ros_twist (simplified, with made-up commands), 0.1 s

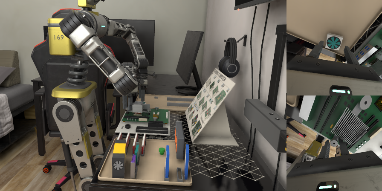R 221 75 816, 1 0 -100, 72 -69 0, 30. L 280 291 814, 0 -1 -100, 24 -97 1, 67. Base. Camera 392 -1267 1228, -6 97 -25, 100 7 2

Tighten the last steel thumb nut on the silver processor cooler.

right_twist: {linear: {x: 0.000, y: 0.000, z: 0.000}, angular: {x: 0.02, y: 0.01, z: 1.95}}
right_gripper: {position: 0.030}
left_twist: {linear: {x: 0.000, y: 0.000, z: 0.000}, angular: {x: 0.00, y: 0.00, z: 0.00}}
left_gripper: {position: 0.067}
cmd_vel: {linear: {x: 0.000, y: 0.000}, angular: {z: 0.00}}
